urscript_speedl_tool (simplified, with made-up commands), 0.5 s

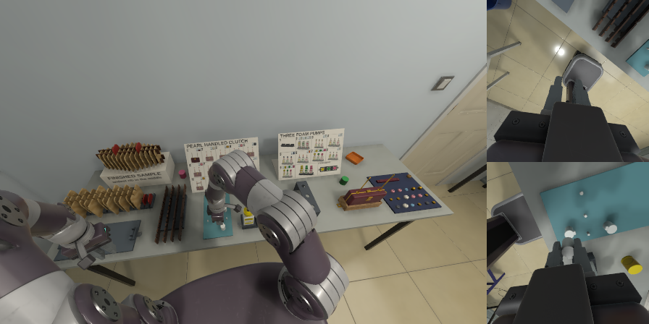R -110 797 381, -2 100 1, -5 -1 100, 23. L -438 614 185, 1 100 0, 85 -1 53, 22. Base. Camera 914, 0 72 69, 100 0 0

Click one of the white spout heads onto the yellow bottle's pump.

right: speedl(in_tool([-0.145, 0.050, -0.129, 0.01, 0.00, 1.63]), a=5)
right: rq_move(254)
left: speedl(in_tool([0.000, 0.000, 0.000, 0.00, 0.00, 0.00]), a=5)
left: rq_move(195)
set_base([0.000, 0.000, 0.000])
